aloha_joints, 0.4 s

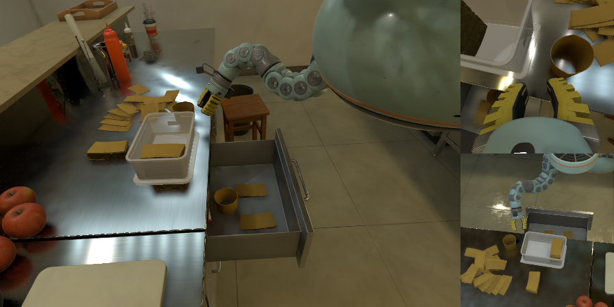R joints -42 6 -6 26 25 -34 125, 414 387 283, -21 61 -76, 95 32 0, 32. Torso joints 690. Camera -386 303 725, 77 0 -63, -3 -100 -5
[-0.731, 0.099, -0.110, 0.462, 0.429, -0.601, 2.178, 0.37, 0.690]

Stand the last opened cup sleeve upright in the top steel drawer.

[-0.747, 0.148, -0.117, 0.426, 0.395, -0.590, 2.231, 0.34, 0.690]
